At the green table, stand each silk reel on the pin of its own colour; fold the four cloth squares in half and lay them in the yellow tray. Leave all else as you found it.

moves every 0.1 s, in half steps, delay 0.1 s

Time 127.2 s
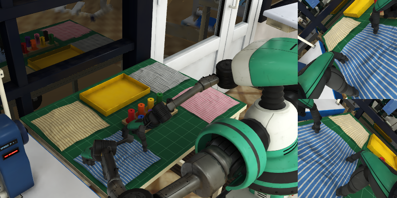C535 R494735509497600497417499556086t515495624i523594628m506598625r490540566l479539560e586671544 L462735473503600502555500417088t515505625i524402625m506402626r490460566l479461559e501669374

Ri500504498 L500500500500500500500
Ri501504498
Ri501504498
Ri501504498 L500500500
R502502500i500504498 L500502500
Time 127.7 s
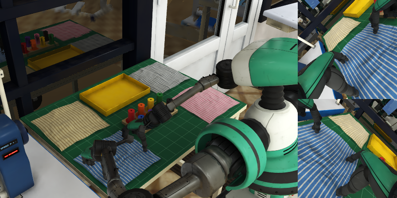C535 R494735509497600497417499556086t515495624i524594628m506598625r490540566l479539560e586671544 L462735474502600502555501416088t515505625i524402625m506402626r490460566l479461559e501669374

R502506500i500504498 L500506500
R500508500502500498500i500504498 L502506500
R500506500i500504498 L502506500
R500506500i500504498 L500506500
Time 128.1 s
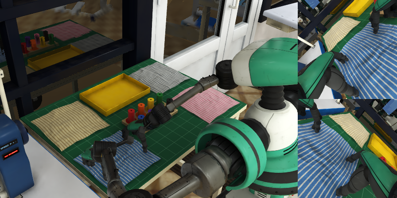C535 R495736509498600498417500556086t515495624i523594628m506598625r490540566l479539560e586671544 L462736474502600502555501416088t515505625i524402625m506402626r490460566l479461559e501670374

Ri500504498 L500506502
R500502500i501505497
Ri501506496 Lt500499500i500501500
R500502500i501506496 Lt500494501i500504501m500502500r500500499l500500499
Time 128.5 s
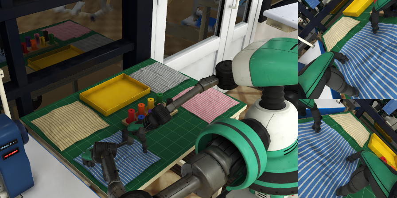C535 R495737509498600498417499556088t515495624i524597626m506598625r490540566l479539560e586671544 L462737474502600502555501417088t515505625i524402625m506402626r490460566l479461559e501671374

Ri500503499 Lt500489502i500506501m500505500r500500497l501500497
Rt500505500i500493501m500496500 Lt500491502
Ri500490501m500495500 Lt500494501r500500497l501499497
Rt500505500i500492501 Lr500500497
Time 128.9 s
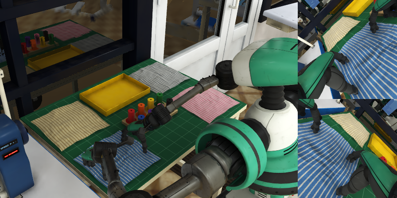C535 R495737509498600498417499556082t515499624i524593625m506598625r490540566l479539560e586671544 L462737474502600502555501416078t515500626i524408626m506406626r490460563l479460556e501671374

Rt500504500m500495500 Ll500500498
Rm500494500 Lr500500497l500500498
Lt500495500l500500498
Rt500503500i500498500m500498500 Lr500499497l500499498
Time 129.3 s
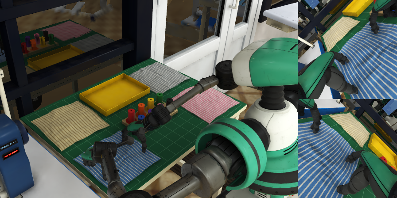C535 R495737509498600498417499556076t515502624i524591626m506595625r490540566l479539560e586671544 L462737474502600502555501416077t515499626i524408626m506406626r491460560l479460554e501671374

Rt500508500i500496500m500497500r500501498l500500498 Ll500499498
Rt500509500i500495500m500495500r500500497l501500497 Li500501500m501502500r499499498
Rr500500497 Ll500499499
Ri500497500m500495501r500500497l501500497 Lt500496500i500501500r499499499
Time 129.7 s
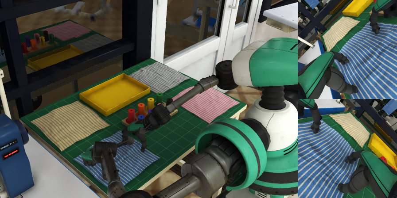C535 R495737509498600498417500556067t515508624i524586626m506593625r490540564l479539557e586671544 L462737474502600502555501416074t515497626i524408626m506407626r490459557l479459552e501671374

Ri500497500m500496501r500500497 Li500501500
Rr500501498l500501498 Lm500502500r500498499
Rm500496500l500501500 Lt500496500i500502500
Rr500501501 Lm500502500
Rt500499500r500500502l500500502 Lm500502500
R500504500r500500502 L500500500t500496500i500501500m500503500
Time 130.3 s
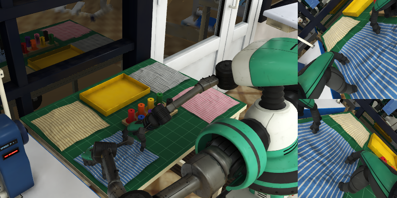C535 R495737509498600498417499556061t515511624i524583626m506590625r490541561l479540555e586671544 L462737474502600502555501416070t515495625i524411626m507408626r490457556l478458551e501671374

R500506500r500500502l500499502 L500498500
Li500502500
L498500500t501497499i500502499m500502499
Rr500500501 Lt500505499i500498499m500498500r500502505l501502504
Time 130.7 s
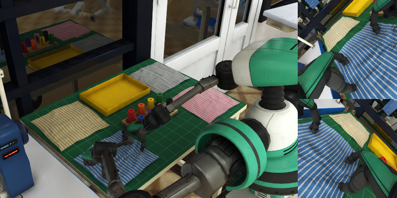C535 R494737509498600498417499556062t515510624i524583626m506590625r490541564l479539558e586671544 L462737474502600502555501416063t515491625i524413626m506411625r490457556l478458551e501671374

Lt500506499m500498500r500503510l501503508
Rt500503500i500498500m500496500 Lt500499500i500503500m500504501
Rt500508500i500496500m500494500r500500498l500501499 Li500502500m500503500
Rr500500497l501501497 Lt500499500i500501500m500501500
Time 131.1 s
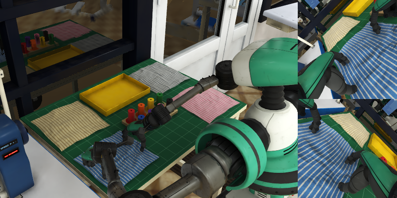C535 R494737509498600498417499556060t515510624i524581626m506590625r490541564l478539557e586671544 L462737474502600502555501416064t515492625i524413626m506413626r490460565l479461559e501671374

Rt500507500 Lt500501500i500500499m500501500l500500501
Rt500505500r500500497l500501498 Lt500496500i500503500m500503500r500500499l500499500
Rt500503500r500501498 Lt500491499i500505500m500505499r500500497l500500498
Lm500505499l501500497
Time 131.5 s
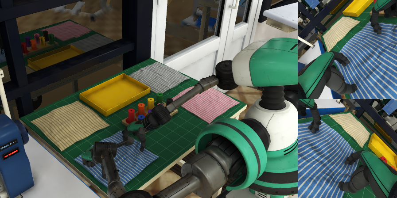C535 R495737509498600498417500556057t515512625i524579626m506588625r490541560l479540554e586671544 L462737474502600502555501416061t515491625i524415625m506414626r490460565l479461559e501671374

Rt500502500m500497500r500500501l500499501 Lt500502500i500499500m499500500r500500501l500500501
Ri500501500r500500502l501499502 Li500498500m500498500
Rt500501500r500499502 Ll500500502
Rr500500502l500500502 Lr500500501
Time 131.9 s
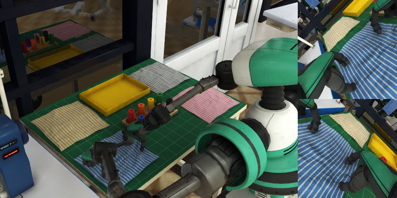C535 R495737509498600498417500556057t515511625i524580626m506588625r491541562l479540556e586671544 L462737474502600502555501416059t515490625i524415625m506416625r490460565l478461559e501671374

hold
Rr499500502
R502504500
R502502500t500501500l501500501
R502500500
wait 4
Rt500504500i500498500m500497500 Lt500496500i500504500m500504500
Rt500508500i500496500m500495500r500500498l500500498 Li500502500m500502500
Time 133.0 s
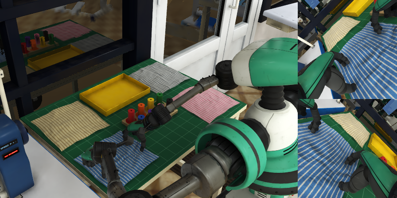C535 R495737509498600498417500556056t515512625i524580626m506586625r490541564l479540558e586671544 L462737474502600502555501416060t515490625i524416625m506415625r490460566l479461560e501671374

Rt500509499m500494500r500500497 Lt500499500
Rt500508499i500496500m500494500l500500498 Lt500499500i500501500m500501500
Ri500497499r500500497l501501498 Lt500495500i500504500m500503500r500500499l500500499
Rt500502500i500497500m500496500l501501498 Lt500501500i500501500m500500501r500500501l501500500
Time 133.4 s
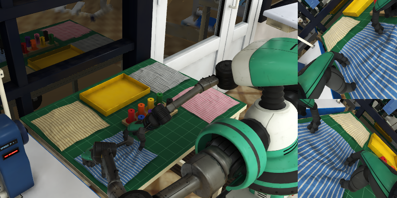C535 R495737509498600498417500556043t515521624i524575626m506581625r490541562l478540556e586671544 L462737474502600502555501416054t515487625i524418625m506418625r490460566l479461560e501671374

Ri500498500r500501498 Lt500496500i500502500m500502500r500500499
Rt500499500r500501500 Lt500501500i500499500m500501500r500500501
Ri500499500m500497500r500500501l500499501 Lm500501500
Rr500500502 Lt500498500i500504500m500504500
Rt500499500i500501500m500497500l500500502 Lt500496500i500502500m500502500r500500499
Rt500497501i500503500m500497500r500500503l500500502 Lt500491499i500504500m500503499r500500497l500500498
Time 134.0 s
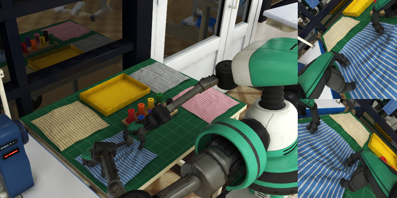C535 R495737509498600498417499556040t515521624i524572625m507580625r490541561l478540555e586671544 L462737474502600502555501416048t515485625i524422625m506422625r490460566l479461560e501671374

Rr500501503 Lt500490498i500504499m500504499l500500497
Ri500502500m500497500r500500502l500500502 Lt500492499i500505500r500500497
Rt500498500i500501500m500496500r500500502 Lt500505501i500500501m500500501r500500502l500500502
Rl500500502 Li500498501r500500502l500500502
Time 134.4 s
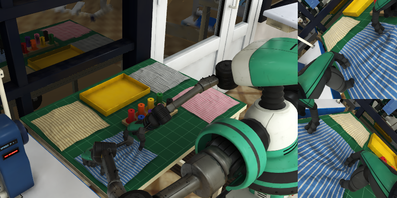C535 R495737509498600498417499556043t515519625i524575625m507579625r490541564l478540557e586671544 L462737474502600502555501416034t515475623i524426625m506425624r490460563l479461557e501671374

Rr500499501 Li500498500r500500502
Rt500498500m499496500r500499501 Lr500500501l500500501
Rl501499501
Rt500499500m499496499
R500500500
Rt500501500
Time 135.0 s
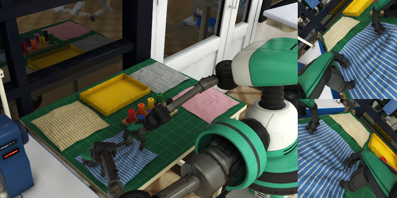C535 R495737509498600498417500556044t515517624i524576625m506575625r490540566l479539560e586671544 L462737474502600502555501416043t515482625i524424625m506424625r490460566l479461560e501671374

Rm500499500 Lt499501499
Rm501501500
Rm501502500 Lt500501500
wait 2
Rt500504500i500497500m500497501 Lt500496500i500504500m500504500
Ri500498500m500499500 Lt500497500i500502500m500502500
Rt501509499i500496500m500497500r500500498l500500498 Lt500492499i500504499m500504499r500499498l500500498
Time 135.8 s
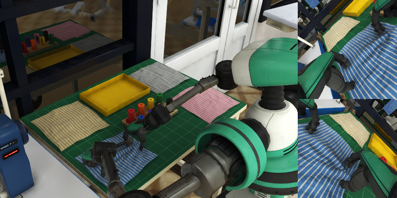C535 R495737509498600498417500556042t515518625i524575625m507575625r490540566l479539560e586671544 L462737474502600502555501416042t515483624i524425625m506425625r490460566l479461560e501671374

Rt501509499i500495500m500495499r500500497l501500497 Lt501491498i500504499m500505498r500500497l501500497
Rt500508498i500495499r500500497 Lt501492499m500504499r500500497
Rt500505499i500496499m500496499r500500497l501500497 Lt500495500i500503500m500503500r500500497l501499497
Rt499494501i500503500m500502501r500500502l500500502 Lt499505501i500498501m500498501r500500502l500500502
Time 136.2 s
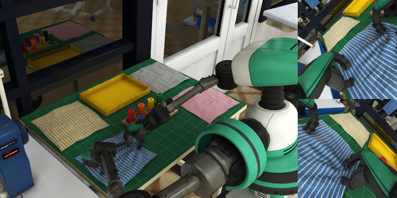C535 R495737509498600498417500556026t516528623i524569625m507570625r490540563l479539557e586671544 L462737474502600502555501416027t516473623i524430625m506431624r490460563l479461557e501671374

Ri500504501r500500502 Lm500497501r500500502l500500502
Rr500501503
Rr500500502 Lr500500502l500500502
Rl500500501
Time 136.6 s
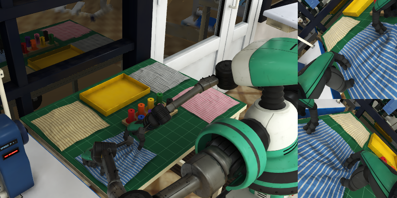C535 R495737509498600498417500556035t515522624i524572626m507571625r490540566l479539559e586671544 L462737474502600502555501416035t515478624i524428626m506428625r490460565l479461559e501671374

Rt500503500i500496500m500497500 Ll500500501
Rt501504500i500498500m500498500
Rt501509499i500496499m500496499r500500498l500500498
Rt501510498i499496499m500495499r500500497l501500497
Rr500500497
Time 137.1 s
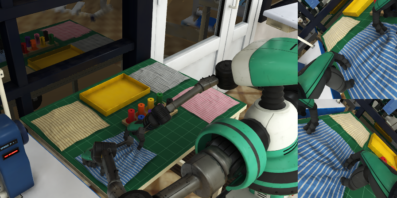C535 R495737509498600498417500556028t515526624i524569625m507569625r490540566l479539559e586671544 L462737474502600502555501416035t515478624i524428626m506428625r490460566l479461560e501671374

Rt499496501i500500501m500501501r500500502l500500502
Rr500500502l500500502
hold
Rm500501500
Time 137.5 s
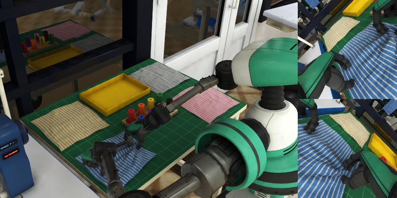C535 R495737509498600498417500556025t515527624i523568626m507567625r490540566l479539559e586671544 L462737474502600502555501416035t515478624i524428626m506428625r490460566l479461560e501671374

Rt500498500
Rt500503500i500496500m500496500
Rt500505499i500497499m500498499
Rt501509498i500495499m500496499r500501498l500500498
Rt501509498i500496499m500497499r500500497
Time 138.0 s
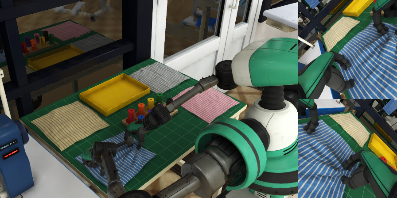C535 R495737509498600498417500556020t515530624i523564625m506565625r490540566l479539559e586671544 L462737474502600502555501416035t515478624i524428626m506428625r490460566l479461560e501671374

Rl501500497
Rr500500497
Rt500502500i500498500m500498500r500500497l501501498
Rt500501500m500499500l500500498
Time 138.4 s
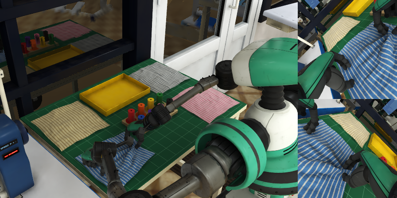C535 R495737509498600498417500556010t516537623i524562625m507562624r491540561l479539556e586671544 L462737474502600502555501416035t515478624i524428626m506428625r490460566l479461560e501671374

Rt500499500r499500497l500500498
Rt500498501r499501499l500501499
Rt499500500r499502500l500501500
Rt500504499i499497499m500498500r500502499l500501500
Rt500505499r500501498l500501498
hold
Ri500497499m500498499r500501498
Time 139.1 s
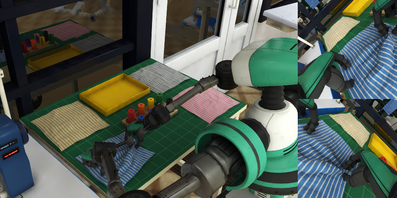C535 R495737509498600498417500556008t515538623i523560625m507560624r490542558l478541553e586671544 L462737474502600502555501416035t515478624i524428626m506428625r490460566l479461560e501671374

Rt500503499r500501498l500500499
hold
Rr500501499
Rl500501499
hold
L500498500
L500496500
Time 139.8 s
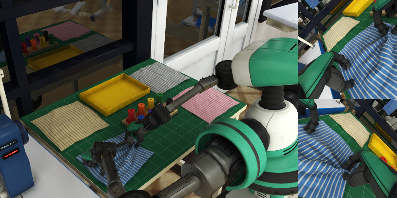C535 R495737509498600498417500556005t515539622i524559624m507559624r490543556l478542551e586671544 L462737474502600502555501416035t515478624i524428626m506428625r490460566l479461560e501671374

hold
hold
Li500501500
Lt500496500i500505500m500505500
hold
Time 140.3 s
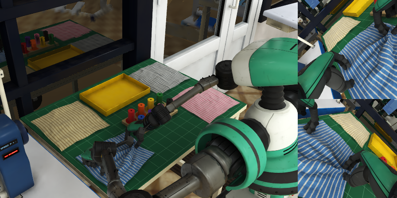C535 R495737509498600498417500556005t515539622i524559624m507559624r490543556l478542551e586671544 L462736474502600502555501416033t515477624i524430626m506429625r490460566l479461560e501671374

Lt500496500i500505500m500505500
Lt500499500i500501500m500501500
Lt501497499i500503499m500502499r500500499l500500499
Lt500499500i500501500m500501500r499500500l501500500
Lt500499500i500502500m500501500
Lt500496499i500503499m500502499r500499498l500500498
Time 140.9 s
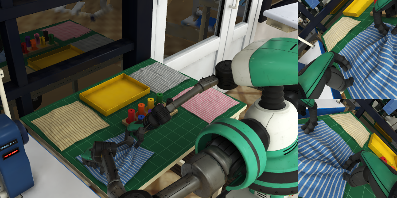C535 R495737509498600498417500556005t515539622i524559624m507559624r490543556l478542551e586671544 L462737474502600502555501416023t515473624i524435625m506434625r490460566l479461560e501671374

Lt500499500i500499500m500500501r501500500l499500500
Lt500499500i500501500m500501500l500500501
Lt500496500i500502500m500502500r500500498l501500499
Lt500501501i500499500m500499500r499500501l501500500
Li500497500
L500498500t500509501i500491501m500492501l500500501
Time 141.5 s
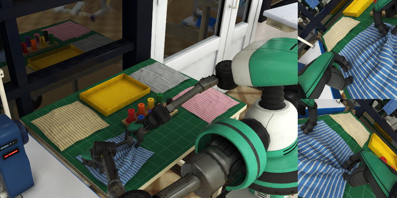C535 R495737509498600498417500556005t515539622i524559624m507559624r490543556l478542551e586671544 L462737474502600502555501416019t515470624i524436625m506435625r490460565l479461559e501671374

L500494498t500513500i500487500m500488500
L500492498t500517500i500484500m500484500
L499496496i500488500
L499498496
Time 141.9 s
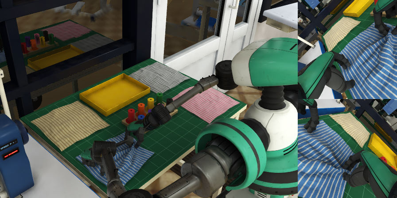C535 R495737509498600498417500556005t515539622i524559624m507559624r490543556l478542551e586671544 L462736473502600502555501416050t515485625i524420625m506420625r490460566l479461559e501669373

L499500496
L499500496
L497500496
L497498496
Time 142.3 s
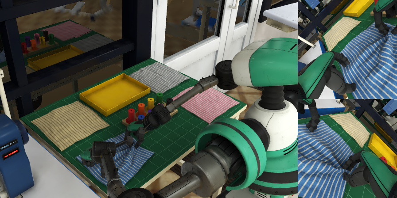C535 R495737509498600498417500556005t515539622i524559624m507559624r490543556l478542551e586671544 L462736473502600502555501416057t515490624i524417626m506417625r490460566l479461559e501668373

L499498496
L499500496
L499500496
L499502496
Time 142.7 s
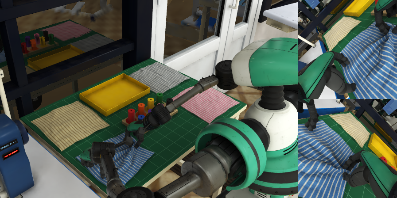C535 R495737509498600498417500556005t515539622i524559624m507559624r490543556l478542551e586671544 L461736472502600502555501416057t515490624i524417626m506417625r490460566l479461559e501666373

hold
L500504500
L500506500
hold
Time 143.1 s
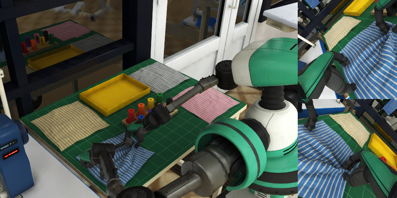C535 R495737509498600498417500556005t515539622i524559624m507559624r490543556l478542551e586671544 L461736471502600502555501416057t515490624i524417626m506417625r490460566l479461559e501666373

L502504500
hold
hold
hold
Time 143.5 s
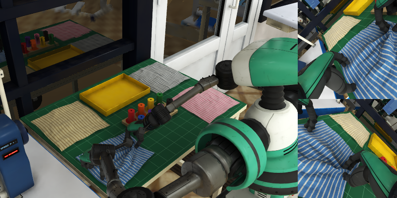C535 R495737509498600498417500556005t515539622i524559624m507559624r490543556l478542551e586671544 L461737471502600502555501416057t515489624i524417626m506417625r490460566l479461559e501667373

Lt500496500i500503500m500503500
Lt500495500i500501500m500501500r500500499
Lt501491500i500503500m500504500r500500498l500500498
Lt501490499i500503499m500505499r500500497l501500497
Lt501491499i500504499r500500497
Lt500492499i500504500m500505500r500500497l501499497
Lt500496499r500500497
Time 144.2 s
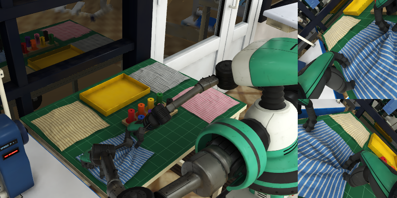C535 R495737509498600498417500556005t515539622i524559624m507559624r490543556l478542551e586671544 L461737471502600502555501416044t515480624i524422625m506421624r490460563l479461557e501667373

Lt500498500r500500497l500500498
Li500501500r500499498l500499499
Lt500499501i500502500m500503500
Lt500496500i500503500m500504500r500498499
Ll500500499
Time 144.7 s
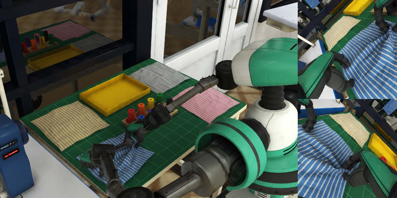C535 R495737509498600498417500556005t515539622i524559624m507559624r490543556l478542551e586671544 L461737472502600503555501416038t515477624i524425625m506423625r490459560l479459554e501667373

Li500502500m500504500
Lt500499500l500501500
Lt500501500r500501501l501501502
Lr500501502
Lr500501503l501500502
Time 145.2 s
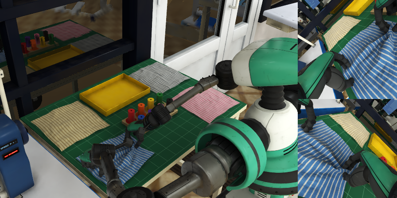C535 R495737509498600498417500556005t515539622i523559624m507559624r490543556l478542551e586671544 L461737472502600503555501416033t515475624i524427625m506425625r490459560l479460555e501667373

Lt500499500i500501500m500503499l500500502
Lt500494499i500503500m500505499r500499500l500499500
Lm500505499r500499497l500500498
Lt500494499i500503499m500505499l500499498
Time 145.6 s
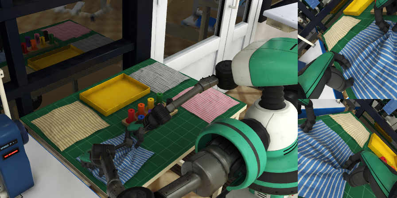C535 R495737509498600498417500556005t515539622i523559624m507559624r490543556l478542551e586671544 L461737471502600502555501416028t515471623i524429625m506428625r490459561l479460555e501667373

Lt500496499i500503499m500505499r500500497l500499498
Lr500499497l500499498
Lt500498500l500499498
Lt500500501m500501500
